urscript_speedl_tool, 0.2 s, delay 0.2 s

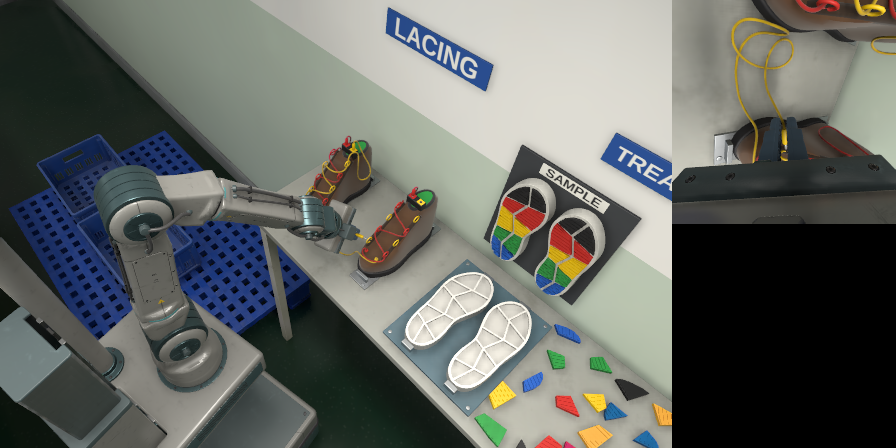R 40 953 703, 46 80 40, 38 -58 72, 7. Camera 1034, 0 79 61, 100 0 0

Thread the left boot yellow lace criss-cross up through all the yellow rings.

speedl(in_tool([-0.024, 0.000, 0.002, 0.01, 0.00, 0.01]), a=5)
rq_move(255)
